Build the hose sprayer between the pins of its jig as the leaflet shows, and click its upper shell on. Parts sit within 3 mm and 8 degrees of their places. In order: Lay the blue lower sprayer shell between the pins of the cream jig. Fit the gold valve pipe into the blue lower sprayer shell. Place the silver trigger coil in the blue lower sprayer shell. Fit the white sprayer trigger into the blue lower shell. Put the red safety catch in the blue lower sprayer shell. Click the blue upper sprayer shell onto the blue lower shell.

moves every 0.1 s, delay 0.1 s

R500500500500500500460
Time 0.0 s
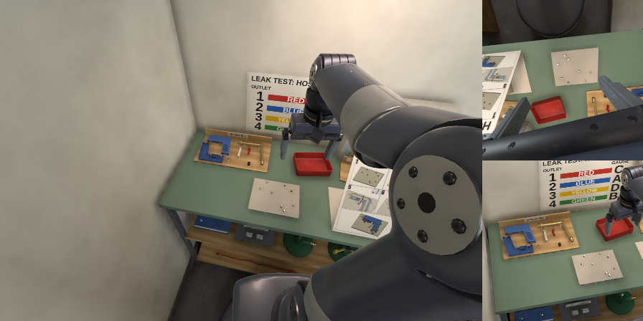C548 R542604346500600500400500501110e539525264

R497502502500500500460
R493505506500500500460
R485511512500501500460
R478516519500503500466
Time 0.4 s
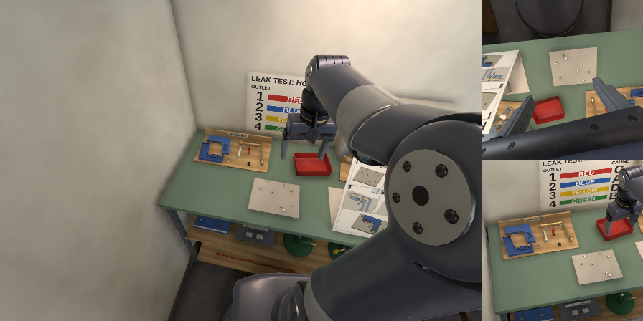C548 R539606349500600499400500502083e539526268

R472520524500508500500
R467524527501514501500
R465525528501521501500
R465525528500527500500
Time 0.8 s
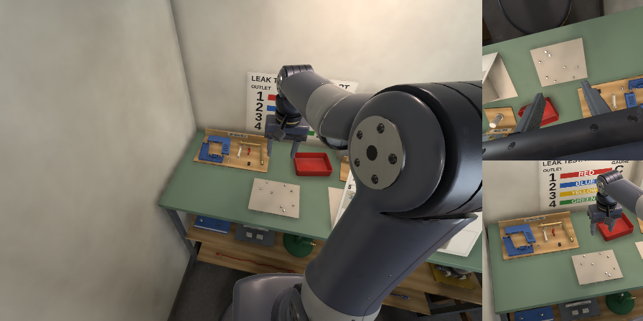C548 R527615359500600500402500518058e537527278

R466524528500530500500
R465525529501533501500
R466525529501533501500
R466524528501533501500
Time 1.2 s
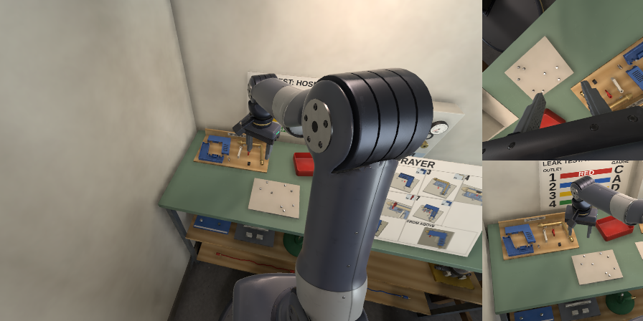C548 R511626371500600499420501560058e531533294

R466524528501533500500
R465525528501533500500
R465525528501533501500
R466524528501533501500
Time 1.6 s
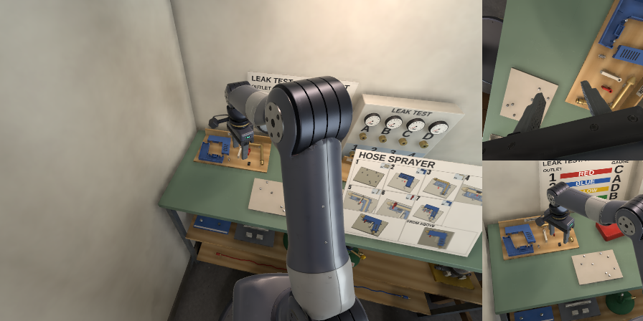C548 R493639385500600499465501594058e520545313

R467523528501531501500
R467524528501529500500
R467524528501524500500
R466524527501519501500
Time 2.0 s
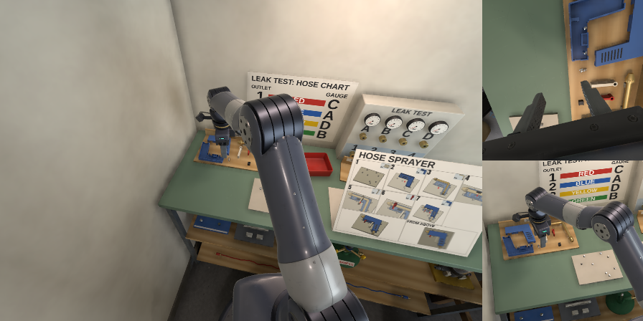C548 R480649396501600500504500600058e513557323

R469522526501512501500
R472520524500506501500
R478515518
R486510511
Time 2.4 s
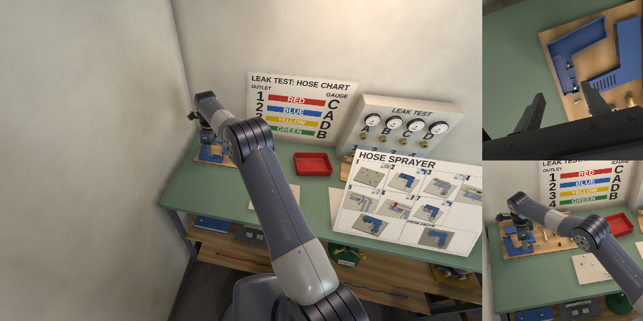C548 R466659408500600499519501598058e503581334

R493504506501500500500
R498501502
hold
hold
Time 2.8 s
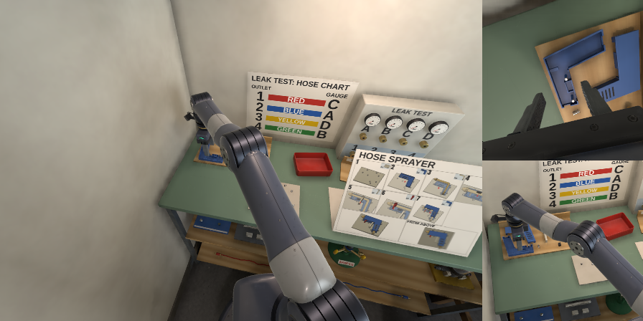C548 R463661410500600500519500598058e501585336

hold
hold
R501498499
R502497498
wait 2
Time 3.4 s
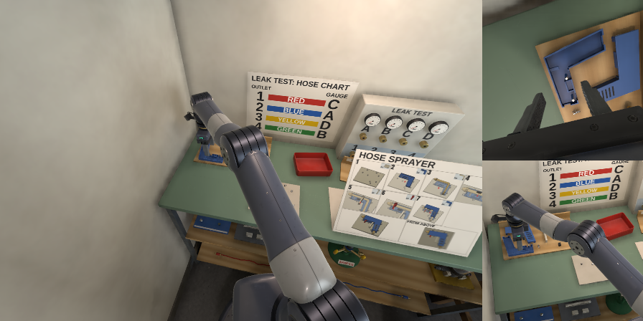C548 R464660409500600500519500598058e502584336

hold
R506494498
R512487497
R520477496
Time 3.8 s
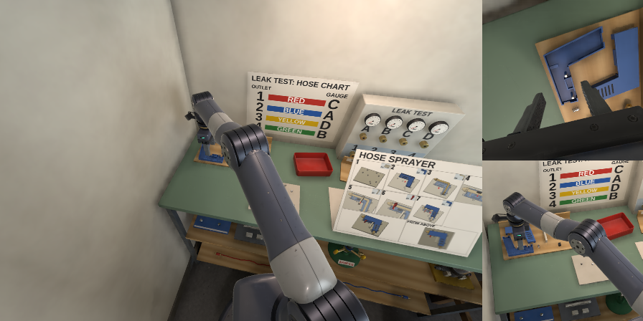C548 R466658409500600500519500598058e503581335

R526472495
R528469494
R526471494499500500500
R521477495
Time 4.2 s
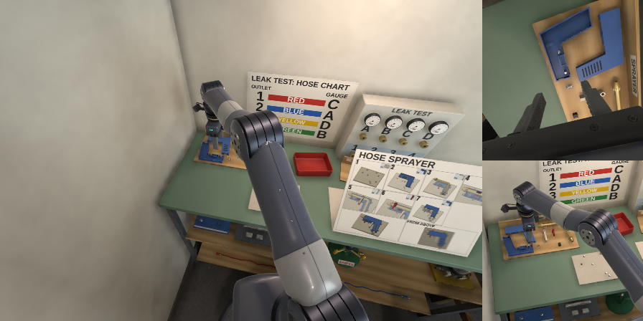C548 R476647407500600500519500598058e508571332

R513486496
R507493498
hold
R501499499
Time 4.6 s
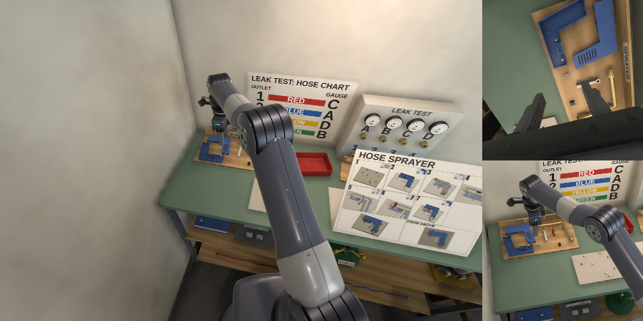C548 R481642407500600499519501598058e512566330

hold
B500501500
B501510500
B503524500
B505538500
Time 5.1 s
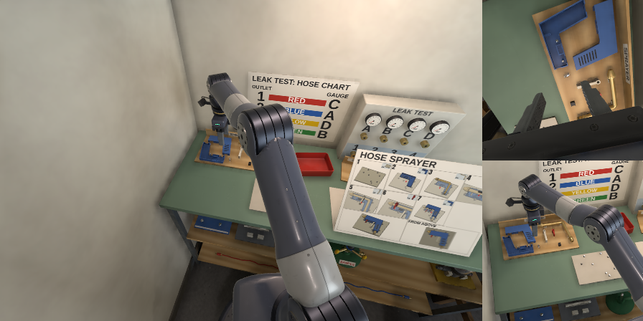C548 R480641407500600499519501598058e512566330

R498500499500500500500 B506542500
B506537500
B504525500
hold
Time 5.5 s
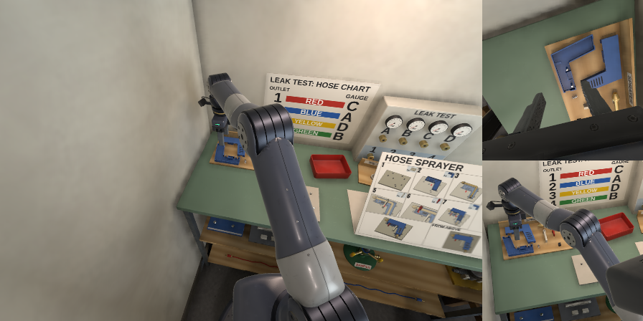C548 R481642406500600499519501598058e513566330

hold
hold
hold
hold
